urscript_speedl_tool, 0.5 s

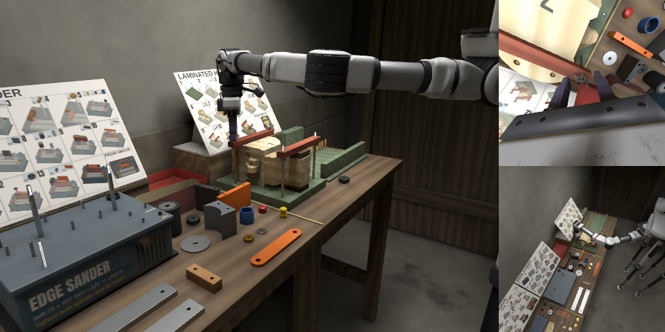R -55 257 1030, 0 100 0, -1 0 -100, 45. Base. Camera 1248, -1 33 94, 100 2 0

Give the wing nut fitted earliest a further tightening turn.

speedl(in_tool([0.022, -0.027, -0.060, 0.01, 0.00, -0.49]), a=5)
rq_move(161)
set_base([0.000, 0.000, 0.000])
